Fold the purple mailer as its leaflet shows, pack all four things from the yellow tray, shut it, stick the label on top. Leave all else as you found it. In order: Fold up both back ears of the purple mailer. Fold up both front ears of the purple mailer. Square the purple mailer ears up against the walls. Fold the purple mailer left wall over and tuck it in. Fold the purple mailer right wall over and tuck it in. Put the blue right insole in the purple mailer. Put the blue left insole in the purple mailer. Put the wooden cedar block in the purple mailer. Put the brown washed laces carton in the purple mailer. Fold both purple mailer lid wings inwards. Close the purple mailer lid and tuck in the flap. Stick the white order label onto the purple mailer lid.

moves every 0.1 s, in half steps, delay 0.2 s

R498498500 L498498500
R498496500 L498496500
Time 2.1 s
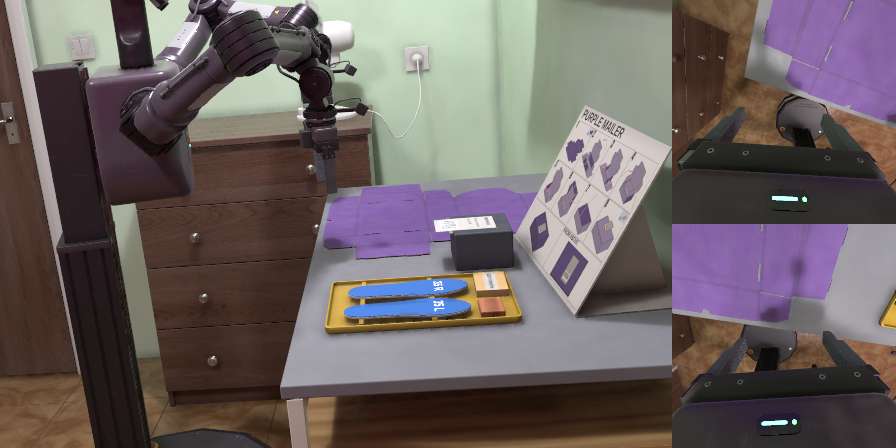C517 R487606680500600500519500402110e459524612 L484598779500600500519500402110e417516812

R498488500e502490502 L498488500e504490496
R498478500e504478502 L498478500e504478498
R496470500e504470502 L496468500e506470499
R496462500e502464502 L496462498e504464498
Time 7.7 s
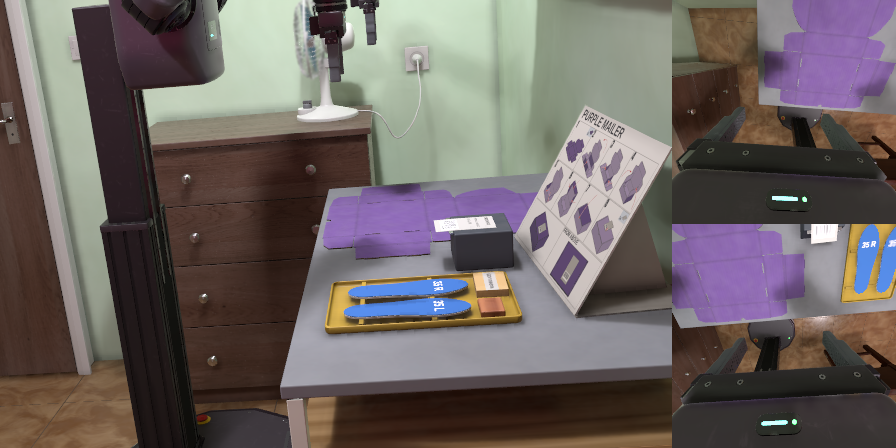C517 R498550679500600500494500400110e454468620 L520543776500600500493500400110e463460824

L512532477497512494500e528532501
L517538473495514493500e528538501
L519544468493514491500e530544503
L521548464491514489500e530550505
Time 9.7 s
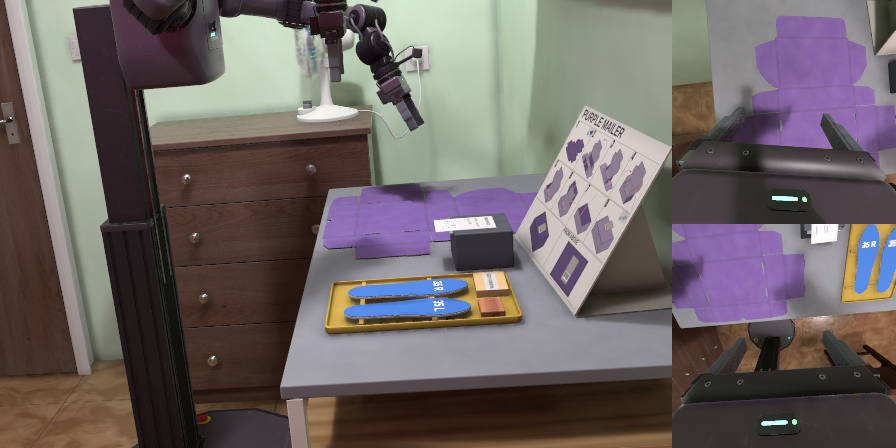C517 R498550679500600500494500400110e454468620 L543595762543588483480491402110e471521834

L498530540509488495500e479530508
L495524536506490497500e484524505
L495518530506490497500e488520503
L496514522504492496500e492514499
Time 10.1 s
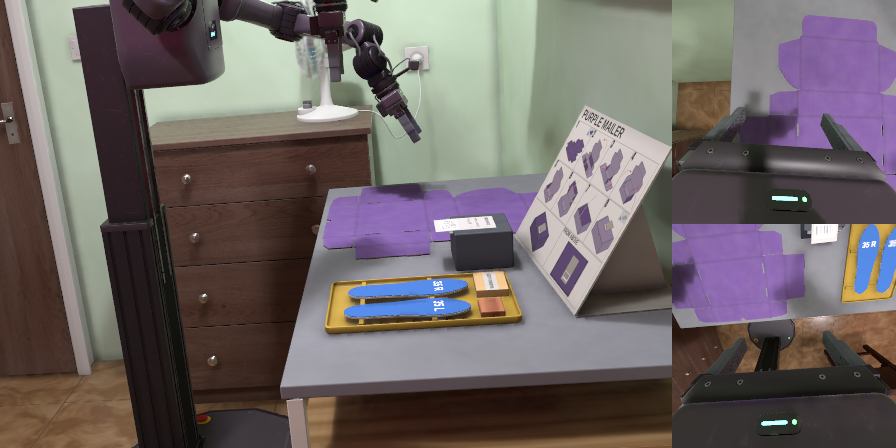C517 R497550679500600500494500400110e454468620 L544603771548587492489497401110e465529837

L497508514502496498500e494508499
hold
L496500502502500500500
L496500500
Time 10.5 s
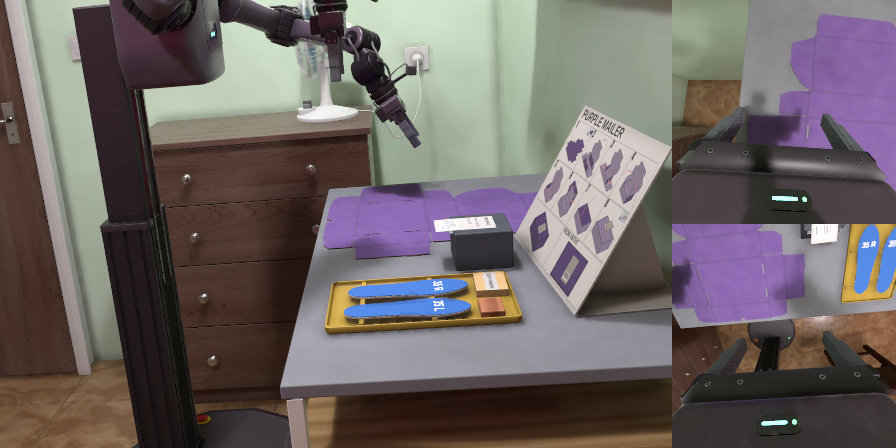C517 R498550679500600500494500400110e454468620 L543606776550587497494499400110e462532838

hold
hold
hold
hold
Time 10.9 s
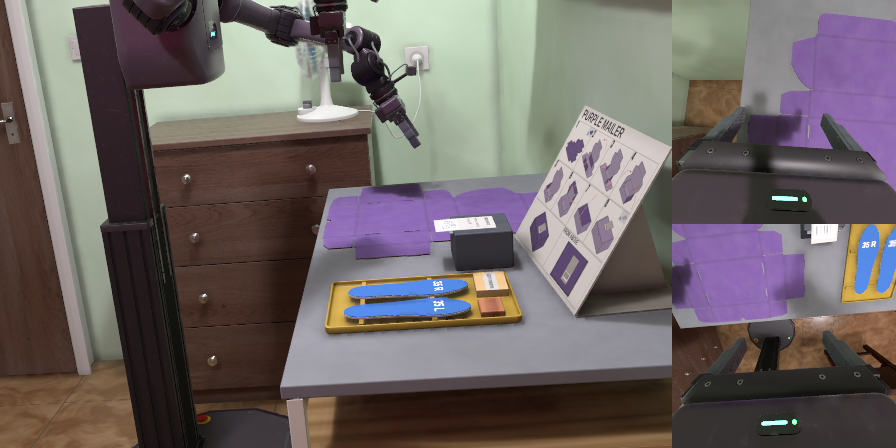C517 R498550679500600500494500400110e454468620 L543606776550587497494500400110e462532837

L496496500
hold
hold
hold
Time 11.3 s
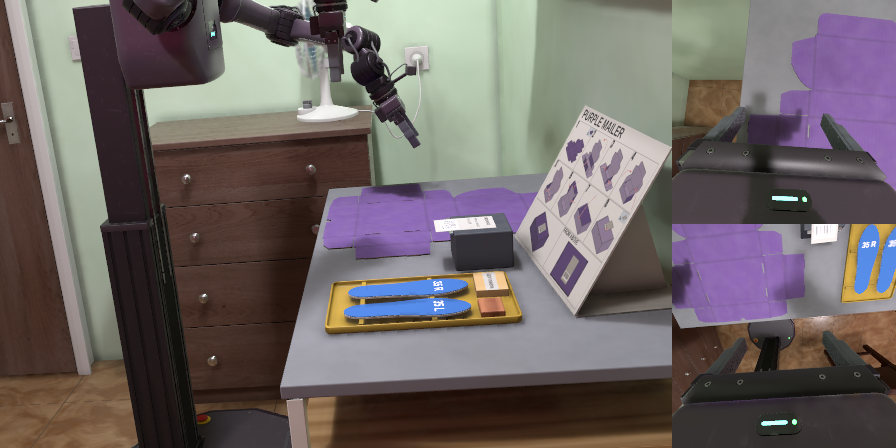C517 R498550679500600500494500400110e454468620 L543606776550587497494500400110e462532838

R498500500
R502502502500498498500
R507508507502496496500
R515512513505494494500e516520501
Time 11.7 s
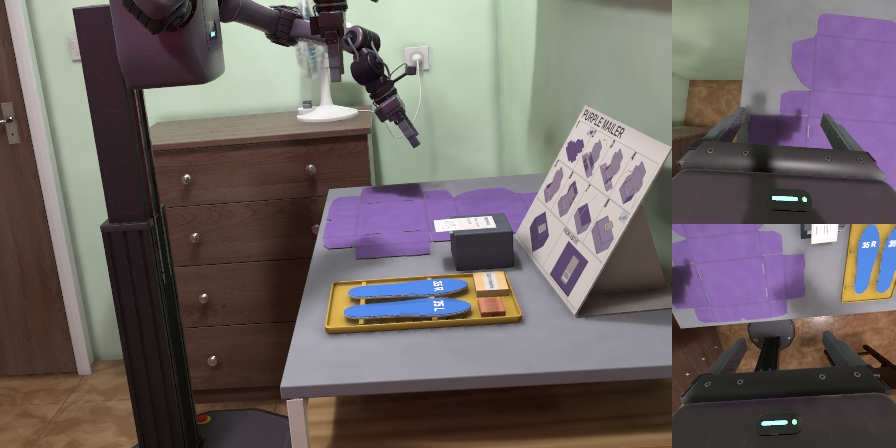C517 R498550679500600500494500400110e454468620 L543606776550587497494500400110e462532838

R522518518507492493500e522530500
R528524521507488491500e524532500
R534528525509488489500e524536500
R537530530511488487500e526546500
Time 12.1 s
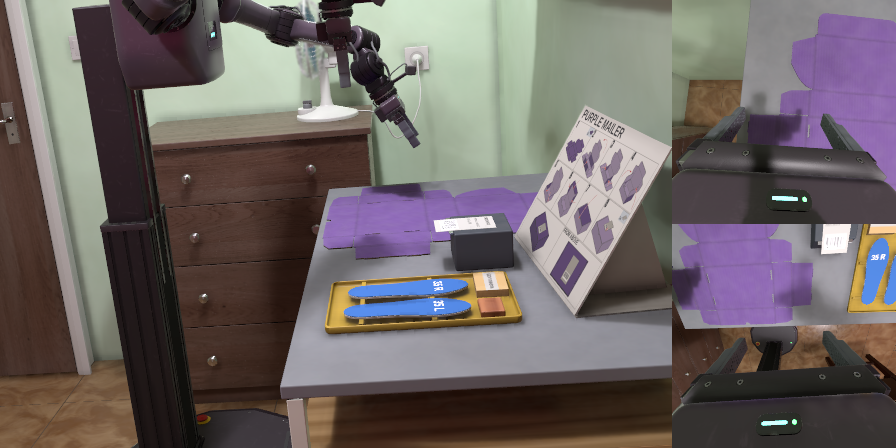C517 R502554683504600504500504400110e457472620 L543606776550587497494500400110e462532838

R541534532511488485500e526554498
R545538532512488481500e524560498
R550540529510490481500e521566494
R550542525510494481500e518568498
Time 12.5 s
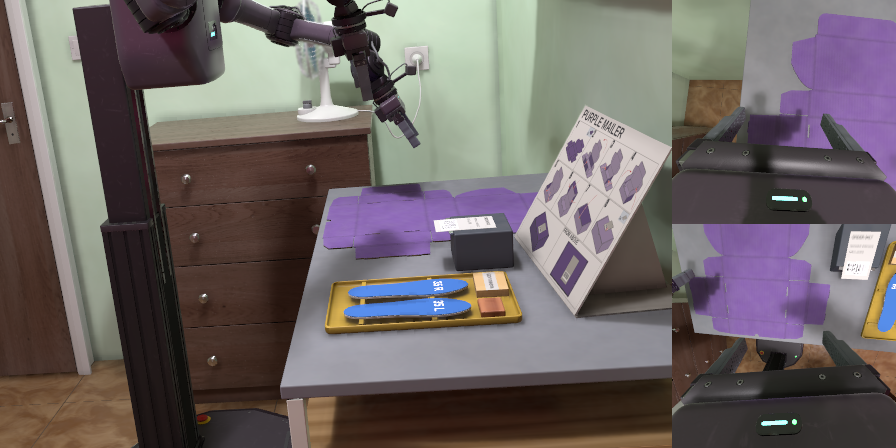C517 R512562689514598512510511401110e462482619 L543606776550587497494500400110e462532838

R550544521510498479500e514572499
R551546513508500479500e507576495
R546550502506504480500e502576496 Le504500496
R543552494504508480500e496572498
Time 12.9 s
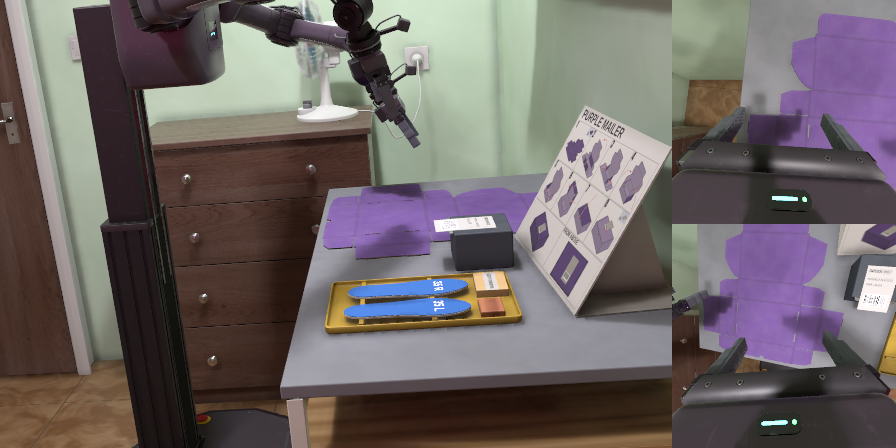C517 R524572695527594520516516403110e466496619 L543606776550587497494500400110e462532838

R540554484500510482500e492572497
R532554475497512484500e486570497
R525554466495512487500e484566501
R518556459491514489500e482560500
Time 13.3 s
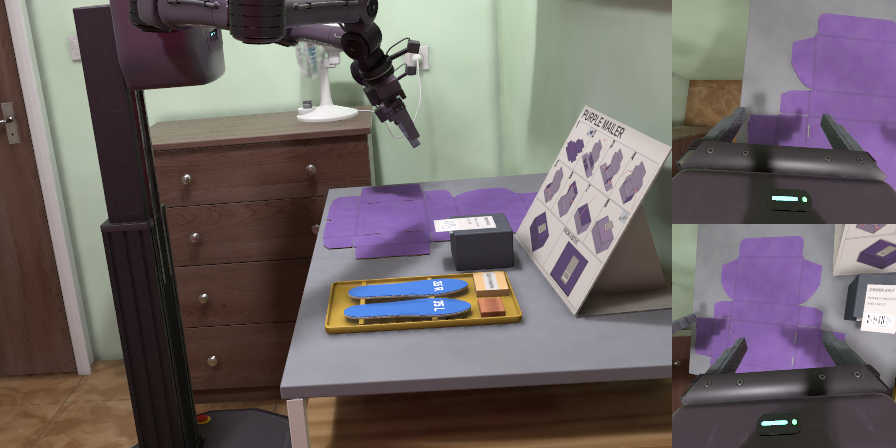C517 R533584693540589519513515402110e465513618 L543606776550587497494500400110e462532838

R512554457491514491500e480554500
R506550454491514493500e480546500
R500544456490512495500e480540500
R498538462490510497500e484534503
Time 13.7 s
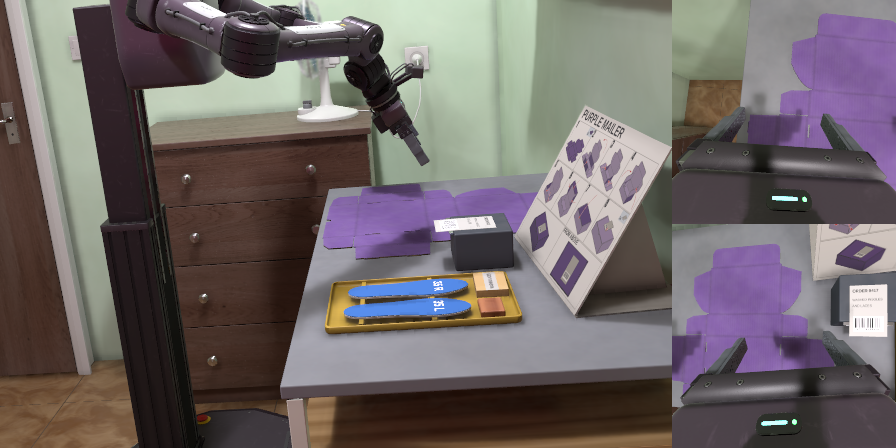C517 R538596684548587509503508400110e461526617 L543606776550587497494500400110e462532838

R495530467492508499500e488526503
R494522475494508499500e492520503
R495514484e495514506
R497504494498502500500
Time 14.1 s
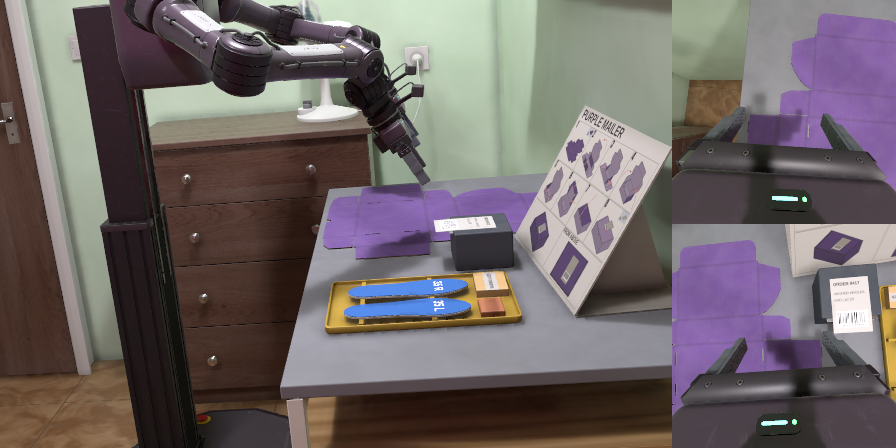C517 R538604676550587499496502400110e456533617 L543606776550587497494500400110e462532838

hold
hold
hold
hold
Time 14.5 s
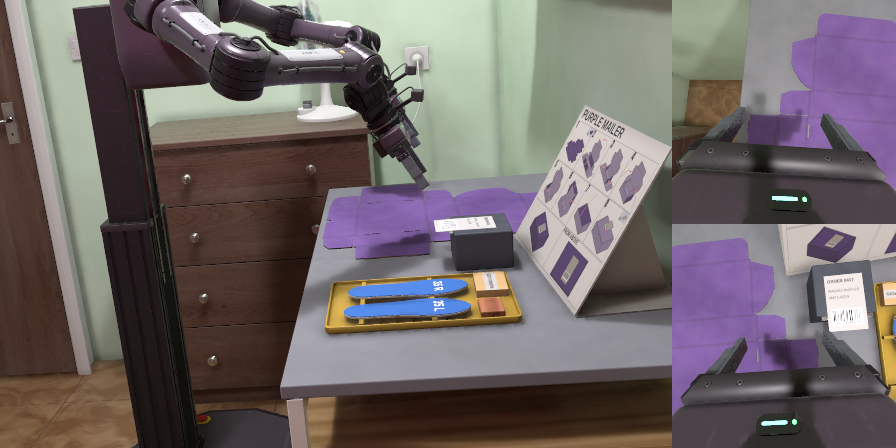C517 R537606674549587497494500400110e455535617 L543606776550587497494500400110e462532838

hold
R496498502
hold
hold
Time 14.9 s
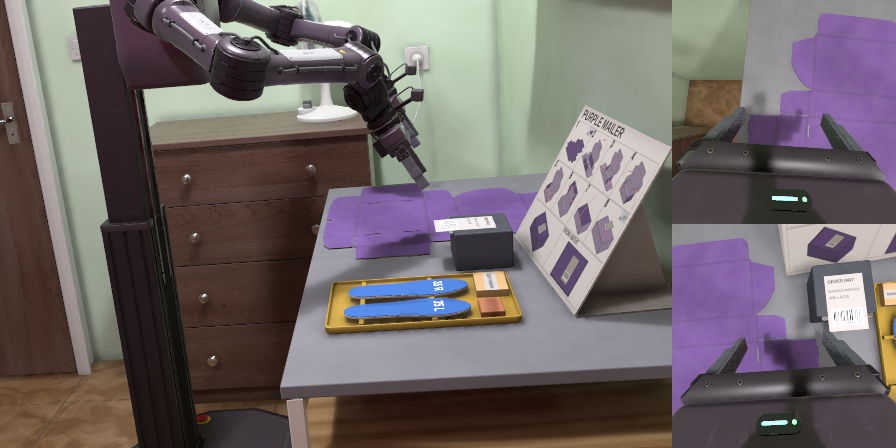C517 R537606674549587497494500400110e455535617 L543606776550587497494500400110e462532838

hold
R498498500500500498460 L498500500500500500460
R500502498498500498460 L500504502500500500460
R505516494498500498460 L507516507498498498460
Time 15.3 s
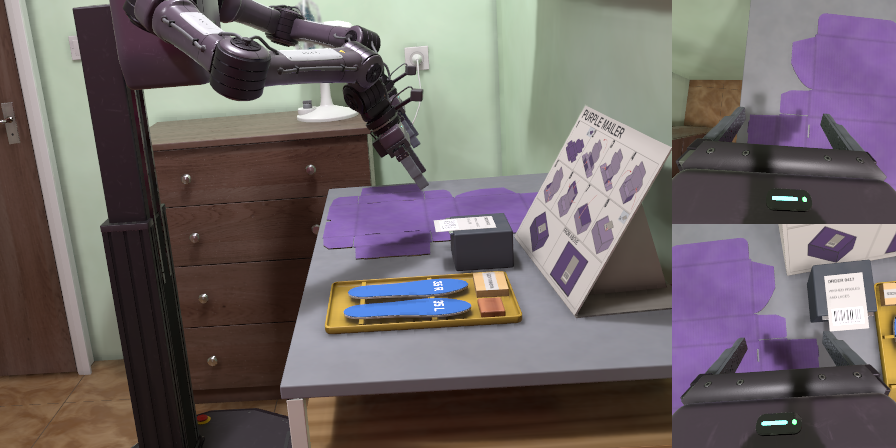C517 R537606675550587497494500400110e455535617 L543606776550587497494500400110e462532838

R513532491500500500460 L513530509
R517542486500500500460 L519542510500500500500
R520548484500500500460 L523548512500502500460
R520552482500500500460 L521552512500502500460
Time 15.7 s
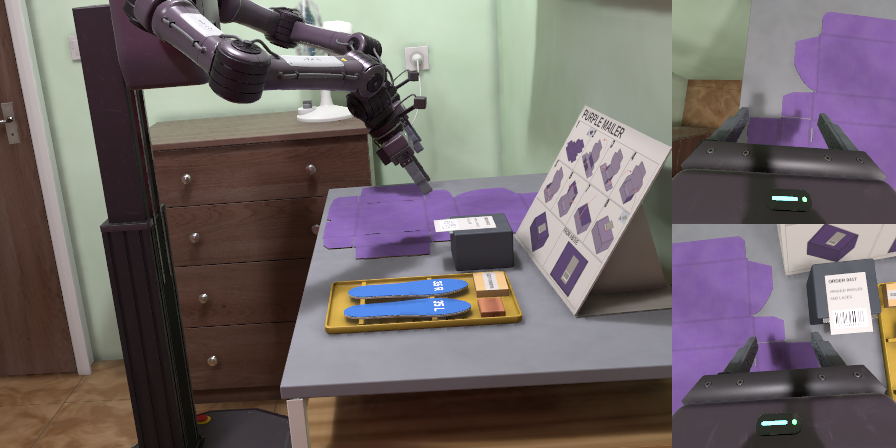C517 R539611673550586497494500400071e455536617 L545611777550586497495500400093e462533837

R520550484500500498460 L519552514500500500460
R518550484500500498460 L521548512500500498460
R518546484500500500460 L519544512500500498460
R511526491500498500467 L509528507500500500472
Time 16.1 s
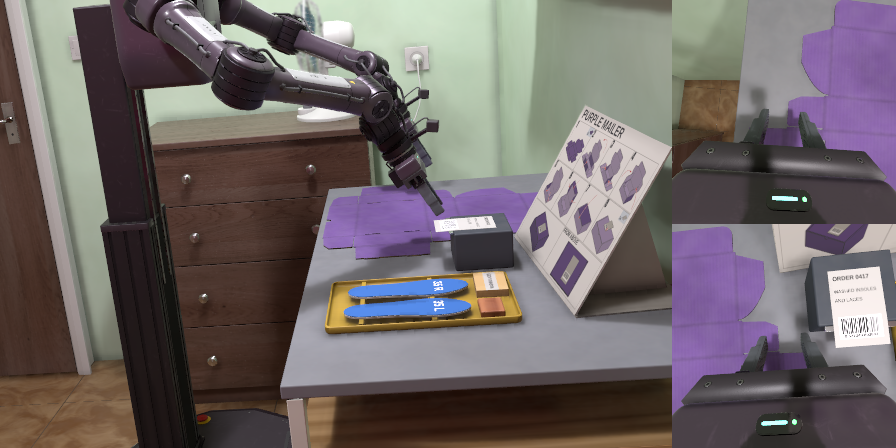C517 R544623669550586496494499400040e455539620 L551623780550587497494500400036e463537834

hold
hold
hold
L498498500
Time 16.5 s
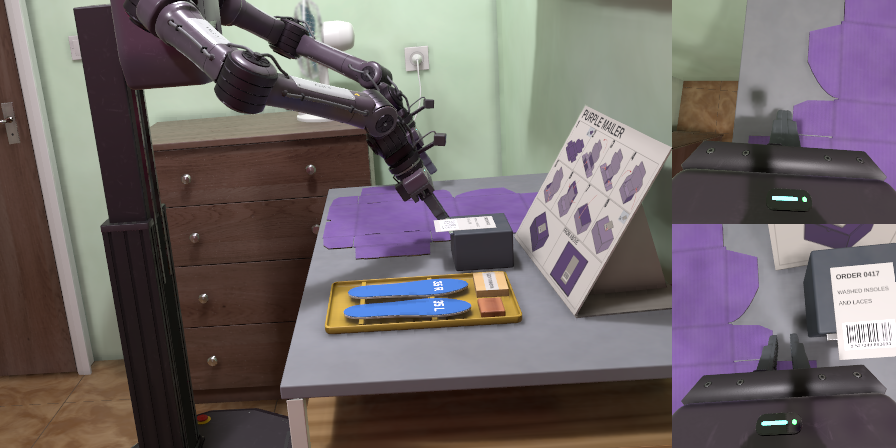C517 R547628668550586497495499400010e456541622 L553628782550587497494500400000e464539831

hold
hold
hold
hold
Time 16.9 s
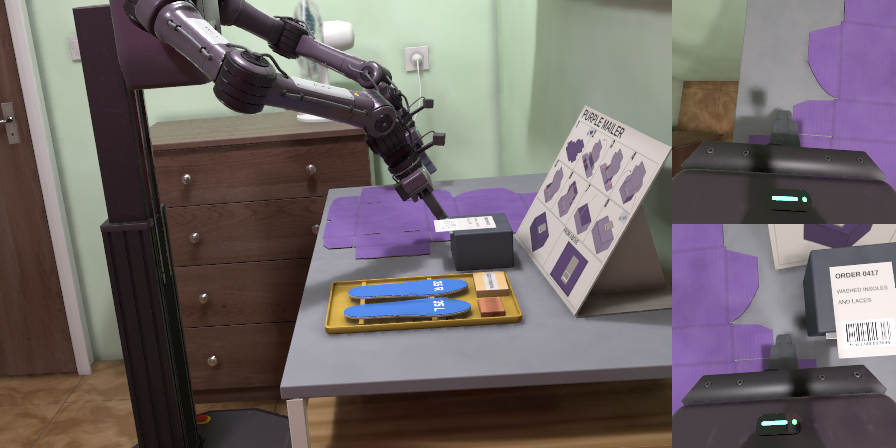C517 R547628668550586497495499400000e456541622 L553628782550587497494500400000e464539831

R498516504e509502511 L498516500
R497536506502502500500e510510517 L498534498
R499542506e508516521 L498540496
R497538506 L498538496500500498500
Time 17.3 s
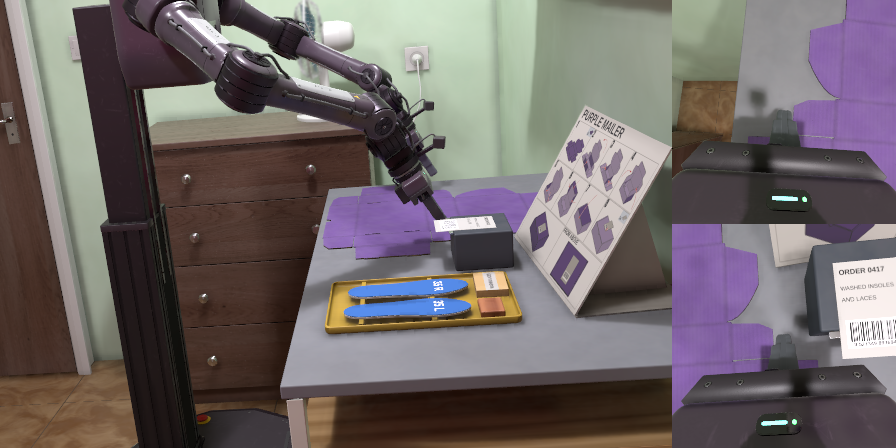C517 R546631668550586497495500400000e457541622 L553631782550587497494500400000e465540831

R497528508 L496528496
R495516508 L495516491
R497504508 L495504486
R499498506 L496500482
